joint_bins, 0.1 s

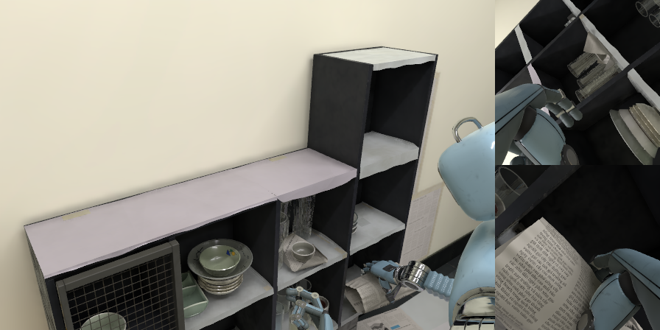R joints -2 23 10 107 -11 -52 31, 457 -449 120, -11 -23 -97, 89 -47 1, 104, tips 17 28 127, 25 153 127, 6 144 128, -11 154 123, -27 147 105. L joints -11 22 2 139 -93 22 33, 484 146 419, 96 26 5, -25 96 -14, 108, tips 16 -23 126, 26 -155 127, 7 -155 127, -10 -63 72, -21 -61 63. Torso joints 178. Camera 122 753 1091, 56 -73 -40, -79 -61 1

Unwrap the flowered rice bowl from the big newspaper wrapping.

115 124 126 140 124 128 130 212 128 128 128 128 128 128 128 128 128 128 128 128 128 128 128 128 128 128 128 128 128 127 255 128 128 128 128 128 128 128 128 128 128 128 128 128 128 128 128
